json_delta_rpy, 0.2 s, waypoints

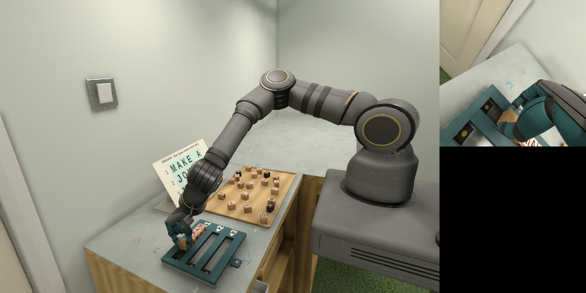R 473 238 37, -12 -1 -99, 99 1 -12, 11, tips 14 23 104, 13 55 105, 5 38 52. Base. Camera 126 595 452, 49 -81 -31, -87 -49 -7

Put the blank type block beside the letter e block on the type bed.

{"arm": {"position": {"x": -2.2, "y": -1.7, "z": -1.6}, "rotation": {"roll": -0.2, "pitch": -5.3, "yaw": 0.0}, "grip": 0.00, "thumb": {"thumb_x": 1.1, "thumb_y": 10.9, "thumb_z": -3.0}, "index": {"index_x": 1.3, "index_y": -9.6, "index_z": -2.6}, "middle": {"middle_x": 0.0, "middle_y": -0.5, "middle_z": 0.7}}, "base": {"forward": -0.1, "left": 0.1, "turn_left": 0.0}}
